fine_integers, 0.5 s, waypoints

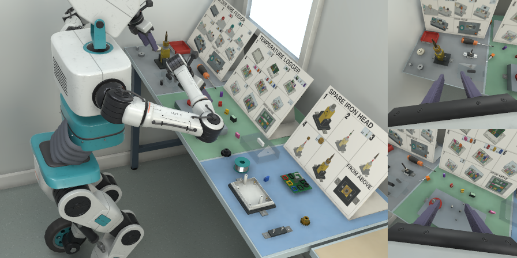R 498 -13 108, 60 19 -78, 30 -96 0, 78. L 431 364 167, 49 16 -86, 30 -95 0, 52. Base. Camera -410 -1479 1172, 42 70 -58, 88 -46 9
49750,-1287,10796,-28390,-4271,-9950,7782,43138,36441,16727,-29166,-4503,-8068,5155,0,0,0

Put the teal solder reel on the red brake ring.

49339,-20913,9655,-29968,304,-9575,7782,43151,36450,16764,-29160,-4508,-8065,5155,2,1,-3
